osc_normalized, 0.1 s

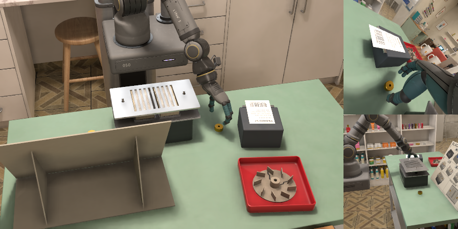R 525 198 839, 0 0 -100, 92 39 0, 58, tips 13 4 104, 20 74 105, 5 75 105. Base. Camera 1567 -180 1748, -75 16 -64, 22 98 0

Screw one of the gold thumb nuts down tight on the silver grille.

[-0.001, -0.001, -0.005, 0.000, 0.000, 0.000, -0.44, 0.000, 0.007, 0.000, 0.000, 0.000, 0.000, 0.000, 0.000, 0.000, 0.000, 0.000, 0.000]
